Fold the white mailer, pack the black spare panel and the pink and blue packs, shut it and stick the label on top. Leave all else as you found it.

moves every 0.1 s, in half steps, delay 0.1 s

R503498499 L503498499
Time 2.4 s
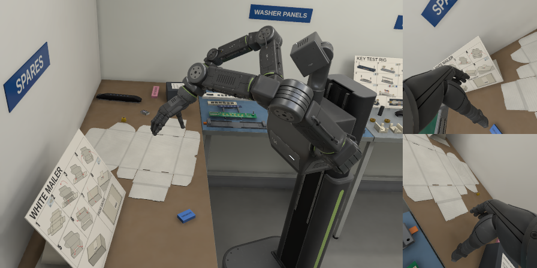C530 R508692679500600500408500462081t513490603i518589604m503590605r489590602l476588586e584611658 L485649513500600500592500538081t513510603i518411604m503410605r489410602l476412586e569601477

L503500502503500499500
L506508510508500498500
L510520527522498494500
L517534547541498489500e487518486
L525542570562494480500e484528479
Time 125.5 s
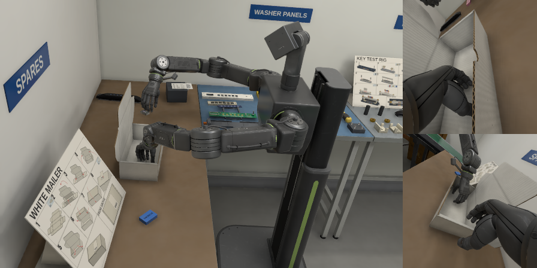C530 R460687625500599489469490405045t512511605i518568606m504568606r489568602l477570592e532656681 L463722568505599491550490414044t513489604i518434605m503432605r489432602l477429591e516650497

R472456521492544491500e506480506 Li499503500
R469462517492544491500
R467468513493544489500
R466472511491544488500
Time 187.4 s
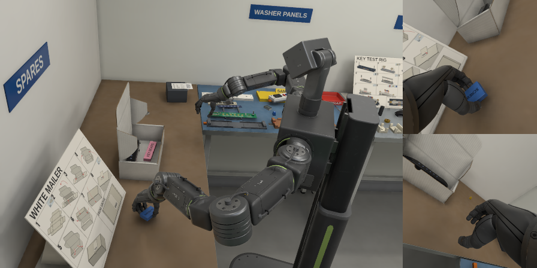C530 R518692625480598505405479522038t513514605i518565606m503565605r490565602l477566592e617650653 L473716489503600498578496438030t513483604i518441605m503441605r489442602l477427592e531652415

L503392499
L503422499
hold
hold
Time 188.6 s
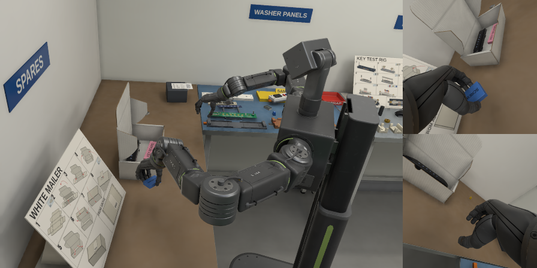C530 R518692625480598505405480522038t513514605i518565606m503565605r490565602l477566592e617650653 L474697505503600497573496431030t513483604i518441605m503441605r489442602l477428592e522644423

L508492634502520501500
L507492633502518501500e437486609
L507492633502518501500
L503494631502520501500
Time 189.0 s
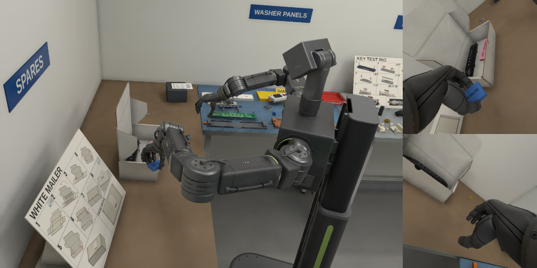C530 R518692625480598505405479522038t513514605i518565606m503565605r490565602l477566592e617650653 L475696530503600497564496423030t513483604i518441605m503441605r489442602l477428592e511642439

L487496626502520501500
L464502618502522501500
R502498497 L433508600502522501500
L414512577502520501500
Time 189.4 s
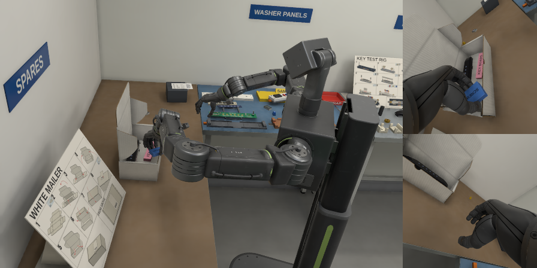C530 R518692625480598505405479522038t513514605i518565606m503565605r490565602l477566592e617650653 L472696551502600497554496416030t513483604i518441605m503441605r489442602l477428592e504642458

L428510544
L460506518
R502498497
hold
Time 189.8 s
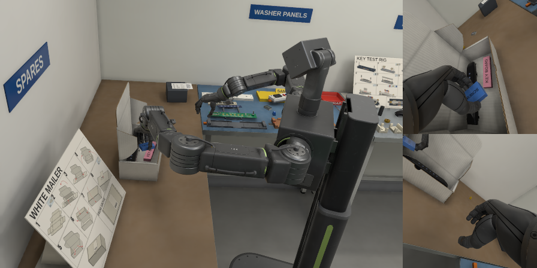C530 R518692625480598505405480522038t513514605i518565606m503565605r490565602l477566592e617650653 L462697560503600497548496412030t513483604i518441605m503441605r489442602l477428592e502646472

hold
L499500497
hold
L501520498e500504504
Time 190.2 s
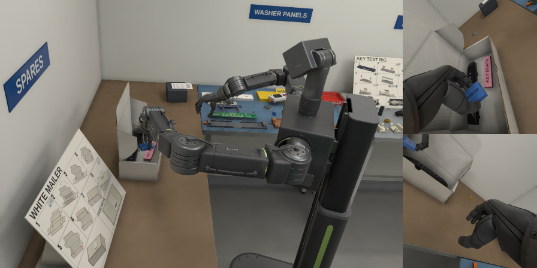C530 R518692625480598505405479522038t513514605i518565606m503565605r490565602l477566592e617650653 L462697560502600497548497412030t513483604i518441605m503441605r489442602l477428592e502646472

L506560497e498520508
L511596497
L515612497500502500500
L515602497
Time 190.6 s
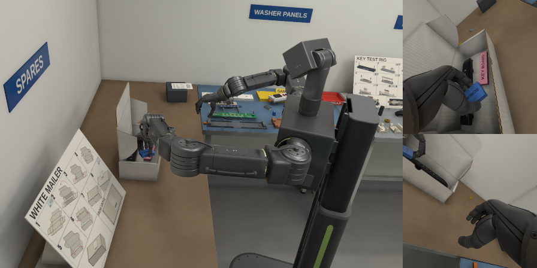C530 R518692625480598505405479522038t513514605i518565606m503565605r490565602l477566592e617650653 L462708560502600497548496412030t513483604i518441605m503441605r489442602l477428592e502649473

L513582498
L508554498
L506528497
L504510498
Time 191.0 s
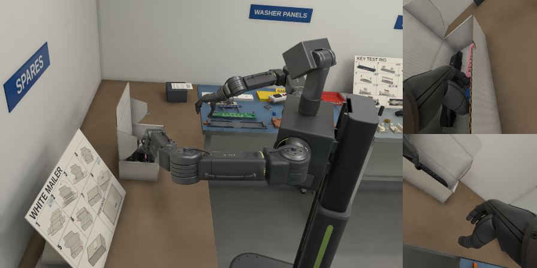C530 R518692625480598505405479522038t513514605i518565606m503565605r490565602l477566592e617650653 L464720560502600497547496412030t513483604i518441605m503441605r489442602l477428592e502657474

hold
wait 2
Lt500494499i500503499m500501499r500501500
Lt501500500i500501500m500501500r500501500
Lt500501500i500499500m500499500r500499500l500499500
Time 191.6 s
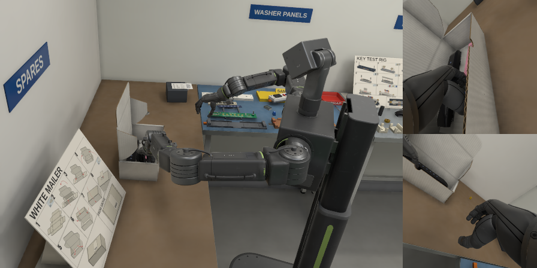C530 R518692625480598505405479522038t513514605i518565606m503565605r490565602l477566592e617650653 L464722560502600497547496412030t513483604i518441605m503441605r489442602l477428592e502658474

Lt500501500i500498500m500498500r500498500l500498500
Lt499502500i500497500m500497500r500497500l500498500
Lt500502500i500497500m500497500r500497500l501499500
Lt500504500i500494500m500494500r500493500l501499500
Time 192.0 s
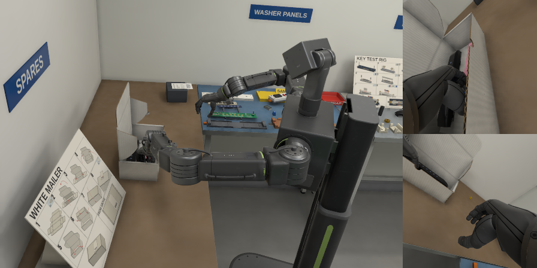C530 R518692625480598505405479522038t513514605i518565606m503565605r490565602l477566592e617650653 L464722560502600497547496412035t513486604i518438605m503439605r489440602l477425592e502658474

Lt500502500l500499500
Ll500501500
Ll499500500
L499486497l499501500
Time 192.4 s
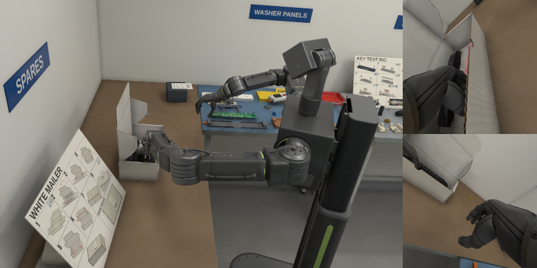C530 R518692625480598505405479522038t513514605i518565606m503565605r490565602l477566592e617650653 L464722560502600497547496412043t513489604i518433605m503433605r489433602l477425592e502658474

L498464496l500502500
L495438497l500505500
L492416498e498454496
L489400498
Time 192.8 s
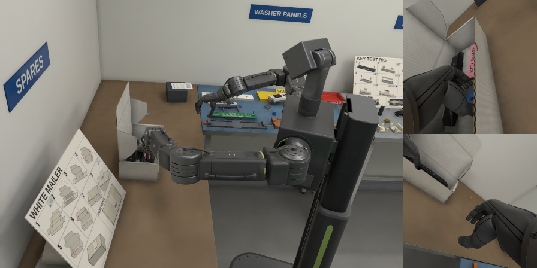C530 R518692625480598505405479522038t513514605i518565606m503565605r490565602l477566592e617650653 L464717560502600497547497412043t513489604i518433605m503433605r489433602l477428592e502656473

L487392499l500501500
L489408498
L495442497
hold
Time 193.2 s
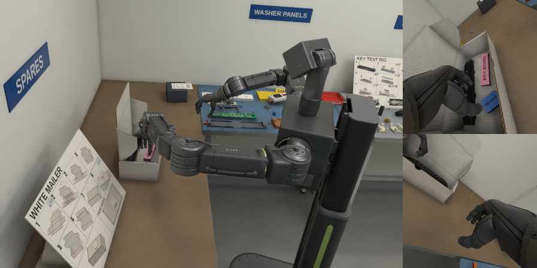C530 R518692625480598505405479522038t513514605i518565606m503565605r490565602l477566592e617650653 L462701560502600497547497412043t513489604i518433605m503433605r489433602l477430592e502647472

hold
hold
L501498498
R498496492501500503500t500497500i500502500m500502501r500502500l499503500 L506498494502502501500t500503500i500497500m500497500r500497500l500497500
R473486466501496510500t500492500i500508500m500508501r500508500l499508500 L530492476507512504500t500509500i500492500m500491500r500491500l500492499
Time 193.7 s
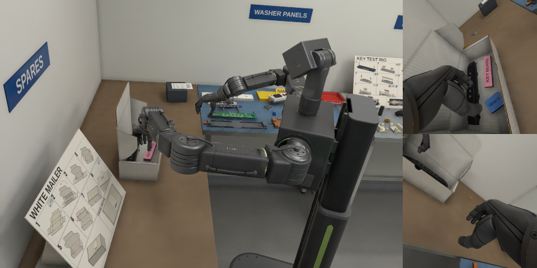C530 R518692625480598505405479522038t513514605i518565606m503565605r490565602l477566592e617650653 L461698560502600497547496412043t513489604i518433605m503433605r489433602l477430592e502646472

R447476435502494517500t500486500i500513500m500513500r500513500l500512498 L559488453515524506500t500514500i500487500m500486500r500486500l500489497
R426468409502490524500t500483500i500517500m500516500r500515500l500513496 L576486433523534508500t500516500i500485500m500484500r500486500l500488495
R418464398502490529500t500482498i500513499m500517499r500514500l500511495 L574488420526538508500t500514499m500486500r500488500l500489495e529520374
R415464396504488530500i500508499m500512499l500508496 L547496407528536507500i500493499l500493497e537532376
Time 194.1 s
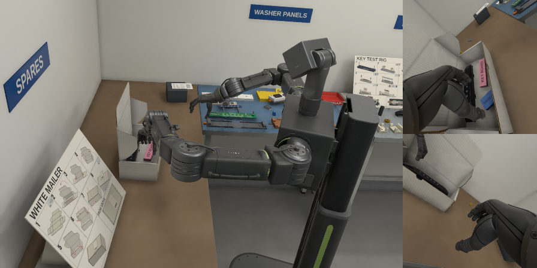C530 R512690620474597505405474519058t512504605i518575606m503575606r489575603l477577591e608649653 L466697556499600501540502408065t513499604i518422606m503422605r489422602l476421590e503647461

R415464398504490530500i500506498r500507499l500506497e381486478 L516502396531534506500i500496499r500494500
R414464400504490530500r500505499 L489510387534532506500
R415464398502490529500m500501500 L475516387534530506500
R417464399502488529500 L469534410528522504500
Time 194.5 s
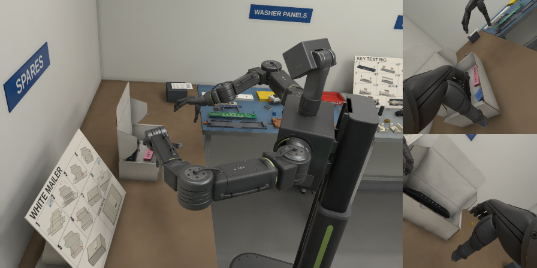C530 R497684603459591505410459513081t512490603i518587605m503589605r489588602l477586587e588647650 L473696541497598518520519404081t513510603i518412605m503411605r489411602l476412586e510653441

R417466399501488531500 L469550445519514504500
R418466402501488531500e398510444 L477554475510508503500
R417466404503490532500e403508440 L488548493
R415458407503490532500e407510433 L497538498
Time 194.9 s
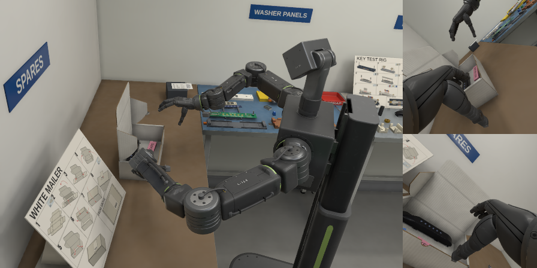C530 R480677584443582503418443506081t512489603i518589604m503590605r489590602l477588586e570648643 L467703528498594534507534406081t513510603i518412605m503411605r489410602l476412586e515664434

R415450414502492536500e420510435 L503532499
R419434437502494540500 L503522499
R421424461502496545500
R415422483500498544500
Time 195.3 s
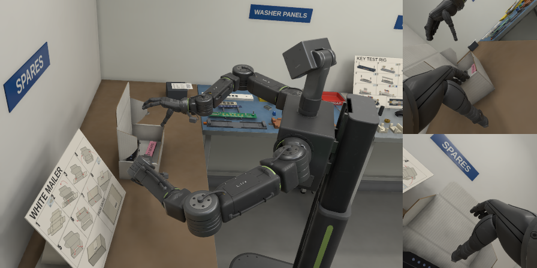C530 R465669570428569501431428501081t512489603i518589604m503590605r489590602l477588586e556648632 L467708527497594535506535407081t513510603i518410604m503407604r489410602l476412586e515667435

R405430496499498538500e460514456 Li500502501m501506502
R391456502498500527500e455510446 Li500503501m501507502
R382482504e453512434
R406518503e461522443 Lm501508503
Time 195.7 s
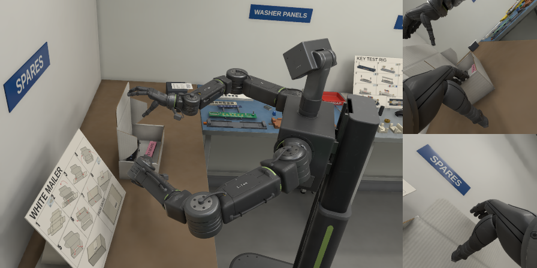C530 R452658567415553500447415500081t512489603i518589604m503590605r489590602l477588586e549650624 L467708527497593536506536407081t513510603i518409603m503406604r489410602l476412586e515667435

R441542506e475532460 Li499504502m501509503
R475540507 Lm500510503
Li499505502
Lm500511503
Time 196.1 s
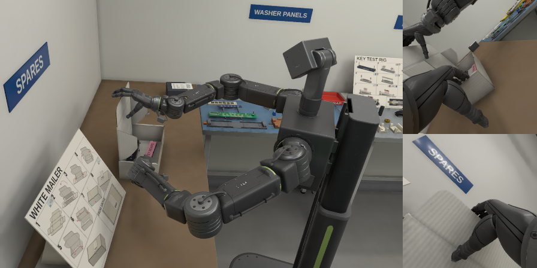C530 R437660567413550500450413500081t512489603i518589604m503590605r489590602l477588586e543654617 L466708527497593537506537407081t513510603i518409604m504406604r489410602l476412586e515667435

Lm500511503
Lm501512503
hold
Lm501513502
hold
R498500503 Lm501514502
R498500503
